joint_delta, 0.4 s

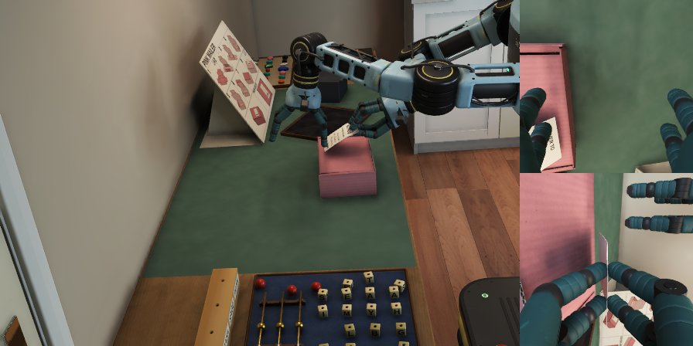R joints 65 14 -86 115 -2 -98 83, 510 35 927, 93 4 -37, 37 4 93, 0, tips 18 -6 131, 19 8 131, -19 7 132, -19 -6 131. L joints 92 10 -75 46 73 -93 -144, 651 112 946, 20 1 -98, 98 3 20, 110, tips 19 63 131, 19 -63 131, -19 -63 131, -19 62 131. Torso joints 603. Base. Camera 536 1602 1640, 13 -88 -46, -99 -9 -11

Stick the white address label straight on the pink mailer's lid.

R480500510489531508493501t500501500i500497500m500496498r500503499 L485416495454481519540501t500500500i500500500m500500500r500500500
